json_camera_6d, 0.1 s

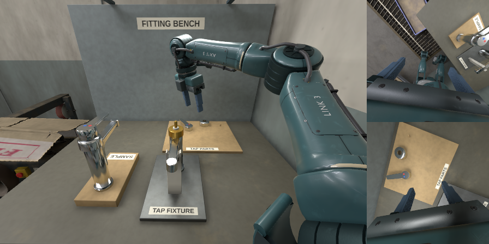R 40 -64 577, 21 82 54, 54 36 -76, 68. L -328 -20 120, 0 90 43, 81 -25 53, 110. Base. Head -36 26. Camera 370, 0 -90 -43
{"right": {"position": [0.040, -0.064, 0.577], "rotation": [0.816, -0.448, 0.366, 0.540, 0.362, -0.760], "gripper": 0.068}, "left": {"position": [-0.328, -0.020, 0.120], "rotation": [-0.589, -0.350, 0.728, 0.808, -0.254, 0.531], "gripper": 0.110}, "base": [0.000, 0.000, 0.000], "head": [-0.630, 0.445]}

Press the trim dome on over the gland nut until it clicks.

{"right": {"position": [0.057, -0.063, 0.630], "rotation": [0.746, -0.544, 0.385, 0.617, 0.347, -0.707], "gripper": 0.068}, "left": {"position": [-0.328, -0.020, 0.120], "rotation": [-0.589, -0.350, 0.729, 0.808, -0.254, 0.531], "gripper": 0.110}, "base": [0.000, 0.000, 0.000], "head": [-0.629, 0.445]}
